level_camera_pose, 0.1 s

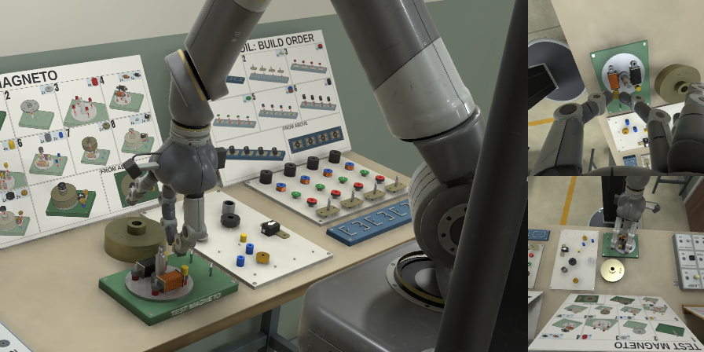R -64 667 1240, -4 100 6, -49 -7 87, 9, tips 0 -17 176, 30 120 162, 0 15 178, -30 116 163. Camera 778, 5 40 91, 99 -11 0
R484667560496600506451493587009t500500500i500500500m500500500r500500500

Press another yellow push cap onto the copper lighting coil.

R479669556496600506440493580000t500501500m500498500
